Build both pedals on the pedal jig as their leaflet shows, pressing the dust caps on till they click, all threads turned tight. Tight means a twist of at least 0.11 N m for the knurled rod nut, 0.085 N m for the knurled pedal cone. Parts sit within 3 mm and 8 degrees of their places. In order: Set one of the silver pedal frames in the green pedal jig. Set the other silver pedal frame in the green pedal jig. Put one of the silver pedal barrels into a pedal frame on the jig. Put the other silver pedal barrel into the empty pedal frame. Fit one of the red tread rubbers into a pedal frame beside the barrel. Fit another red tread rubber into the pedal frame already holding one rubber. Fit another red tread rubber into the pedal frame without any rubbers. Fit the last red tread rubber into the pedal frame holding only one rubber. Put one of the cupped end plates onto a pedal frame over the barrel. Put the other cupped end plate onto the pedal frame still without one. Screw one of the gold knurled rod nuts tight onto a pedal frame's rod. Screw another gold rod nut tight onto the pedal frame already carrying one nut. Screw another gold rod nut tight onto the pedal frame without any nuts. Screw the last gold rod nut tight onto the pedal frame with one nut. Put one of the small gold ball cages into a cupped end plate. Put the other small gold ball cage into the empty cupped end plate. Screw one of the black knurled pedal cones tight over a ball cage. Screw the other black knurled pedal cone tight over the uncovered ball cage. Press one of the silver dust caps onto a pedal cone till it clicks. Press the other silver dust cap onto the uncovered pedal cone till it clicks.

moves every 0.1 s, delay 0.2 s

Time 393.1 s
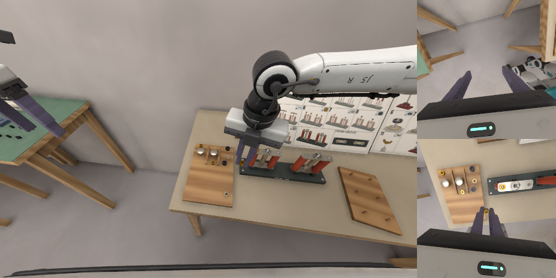C549 R531589310499600500595501470015e602515293 L387567319500600500598500481092e373507245 E499548

R548483518500457499500
R542486515500459499500
R532493511500468499500
R519500508500482499500
R509504504500493499500
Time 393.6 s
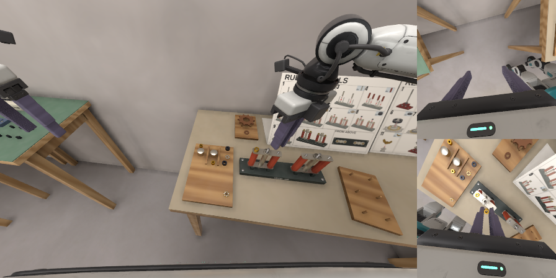C549 R557580320499600500589501546015e619517280 L387567319500600500598500481092e373507245 E499548

R503504501
R500503500
hold
hold
hold
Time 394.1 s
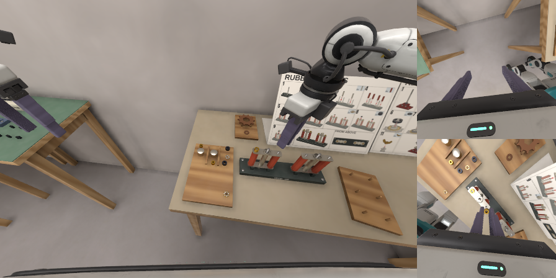C549 R561582321500600500583500556015e622519278 L387567319500600500598500481092e373507245 E499548

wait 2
R500506500500494500500
R501512500500489500500
R501515499500488500500
R500514499500489500500
R500511499500494500500
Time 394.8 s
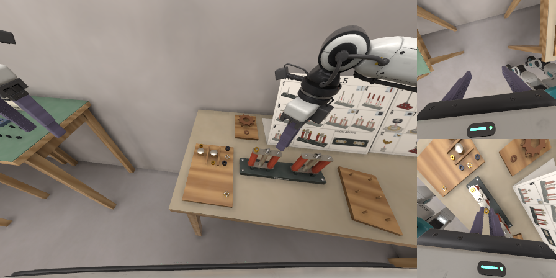C549 R561585321500600500577500564015e622520278 L387568319500600500598500481092e373507245 E499548

R500508500
R500507500
R500506500
R500504500
hold
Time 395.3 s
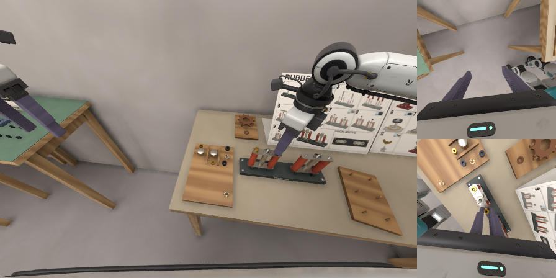C549 R561590321500600500571500570015e622523278 L387567319500600500598500481092e373507245 E499548

hold
R500503500500517500500e500496499
R500503500500535500500
R500503500500546500500
R500503500500554500500
R500503500500557500500
